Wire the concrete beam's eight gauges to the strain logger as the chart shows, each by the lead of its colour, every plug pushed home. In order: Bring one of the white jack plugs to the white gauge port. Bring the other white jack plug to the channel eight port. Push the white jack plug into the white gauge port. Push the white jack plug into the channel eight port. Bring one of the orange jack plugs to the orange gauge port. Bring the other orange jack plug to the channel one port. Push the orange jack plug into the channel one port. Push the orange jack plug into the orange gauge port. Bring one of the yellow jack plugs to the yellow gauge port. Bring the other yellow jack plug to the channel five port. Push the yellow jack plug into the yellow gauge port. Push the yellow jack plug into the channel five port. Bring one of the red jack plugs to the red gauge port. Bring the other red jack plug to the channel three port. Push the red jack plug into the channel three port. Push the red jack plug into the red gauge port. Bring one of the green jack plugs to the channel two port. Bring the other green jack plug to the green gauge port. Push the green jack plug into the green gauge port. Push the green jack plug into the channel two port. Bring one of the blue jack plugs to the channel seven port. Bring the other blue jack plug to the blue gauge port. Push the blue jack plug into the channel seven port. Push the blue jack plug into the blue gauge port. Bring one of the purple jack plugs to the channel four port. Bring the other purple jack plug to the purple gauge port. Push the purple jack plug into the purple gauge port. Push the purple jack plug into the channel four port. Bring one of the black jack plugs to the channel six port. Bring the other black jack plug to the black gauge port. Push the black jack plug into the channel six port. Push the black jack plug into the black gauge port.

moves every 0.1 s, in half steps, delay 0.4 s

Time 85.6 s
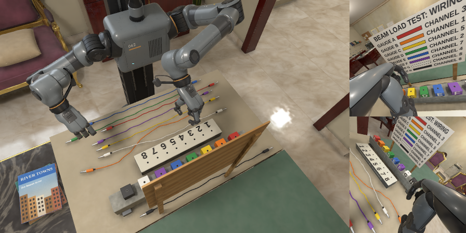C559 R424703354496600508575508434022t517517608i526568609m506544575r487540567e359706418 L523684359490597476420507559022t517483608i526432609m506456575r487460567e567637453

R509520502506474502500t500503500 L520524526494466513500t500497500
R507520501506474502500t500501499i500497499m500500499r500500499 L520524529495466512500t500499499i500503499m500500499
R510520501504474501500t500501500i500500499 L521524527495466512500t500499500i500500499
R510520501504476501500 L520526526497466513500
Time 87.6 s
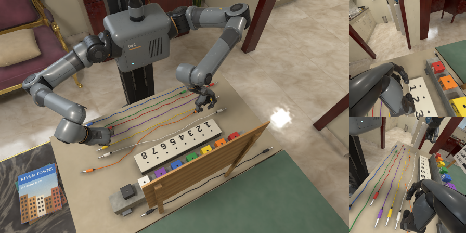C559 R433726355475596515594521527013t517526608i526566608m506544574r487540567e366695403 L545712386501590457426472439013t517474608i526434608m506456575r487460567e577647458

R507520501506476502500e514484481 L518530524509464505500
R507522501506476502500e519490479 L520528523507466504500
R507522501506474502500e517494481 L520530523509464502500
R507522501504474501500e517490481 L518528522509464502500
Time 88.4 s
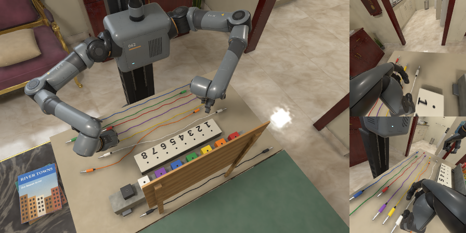C559 R436735356467594511575519563013t517526608i526566608m506544574r487540567e373692394 L554725396513595472472476407013t517474608i526434608m506456575r487460567e580654458

R506522502504474501500e522496482 L517532520510464495500
R504522501506476502500e522494482 L517530520510464495500
R504522501506474502500e520492483 L515530519510464495500
R506522502504474501500e519492485 L515532516508466494500
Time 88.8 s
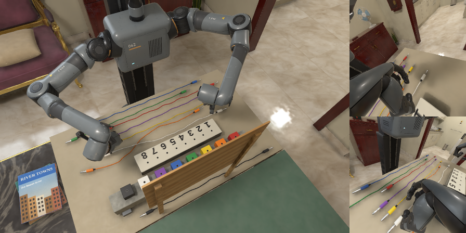C559 R438740356463593509561517577013t517526608i526566608m506544574r487540567e377691390 L558731401520597483499483402013t517474608i526434608m506456575r487460567e582659457

R504522501504474501500e522498485 L515532516508466491500
R504522501506474502500e520496486 L514534518508466491500
R504524501506476502500e520494486 L512540516508466491500
R504528501506476502500e525498484 L514544515508466488500
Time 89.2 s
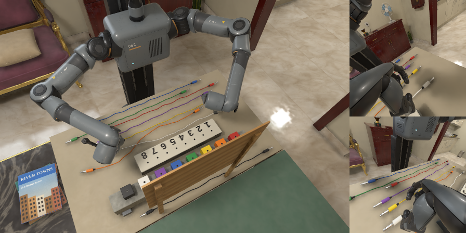C559 R439745356460592504542514590013t517526608i526566608m506544574r487540567e382689385 L562739406527596498528490405013t517474608i526434608m506456575r487460567e583664457

R504530501504476501500e523498486 L514546515508470488500
R503528503504480501500e518494489 L512544513506474490500
R503520503503486500500e512492492 L508536509504480493500
R501514501501490501500e511494494 L505526507501486496500
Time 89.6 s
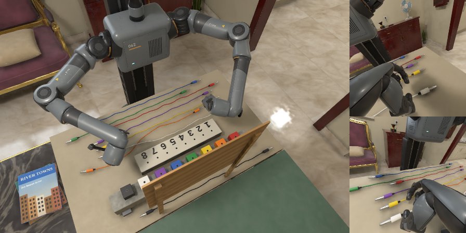C559 R440751356458591501524510597013t517526608i526566608m506544574r487540567e387689382 L566748410533593512552492415013t517474608i526434608m506456575r487460567e583670456

R500508500 L502512504500494497500
R499504501500498500500
hold
hold
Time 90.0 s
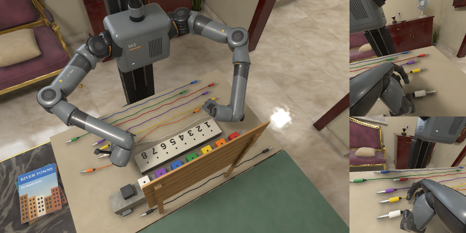C559 R440755356458591498513508599013t517526608i526566608m506544574r487540567e390688380 L568755412536591521564492423013t517474608i526434608m506456575r487460567e583674455

R494506498 L507504501
R487512494500498500500 L513512503
R480520490 L519520506
R477526487500496500500 L522524506
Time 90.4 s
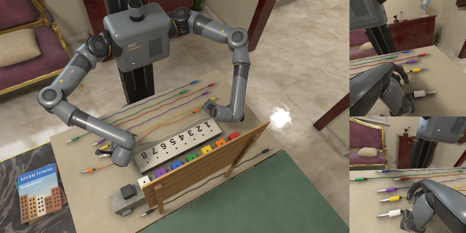C559 R440756356458591497511508599013t517526608i526566608m506544574r487540567e391687380 L568756413537591521565492424013t517474608i526434608m506456575r487460567e583674455

R480528490 L517524505
R487526494 L512522505
R494518498 L504516504
R499510499 L501510501
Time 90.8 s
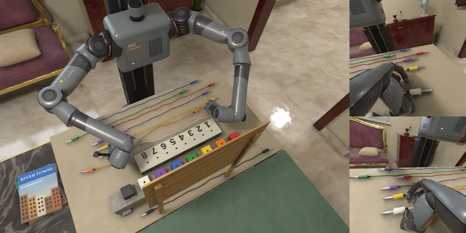C559 R436760354458591497509508599013t517526608i526566608m506544574r487540567e390689380 L571760414536591521565492424013t517474608i526434608m506456575r487460567e584676456

Rr500500499
Rt500503500i500498500 Lt500498501i500502501
Rt500505500i500496500 Lt499495501i499504501
hold
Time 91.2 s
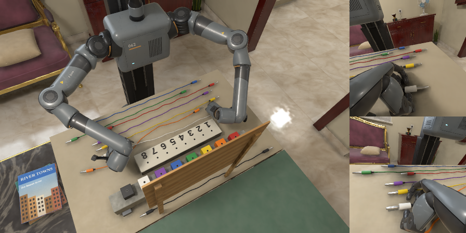C559 R435764353458591496509508599013t518526607i526566608m506544574r487540567e390690381 L573763414537591521565491424013t518474607i526434608m506456575r487460567e584678455

R499508499i499496500 Li499504500
Ri500496501 Li499505500
Ri500496501
Rt499502501i500496501 Lt499498501i499504501
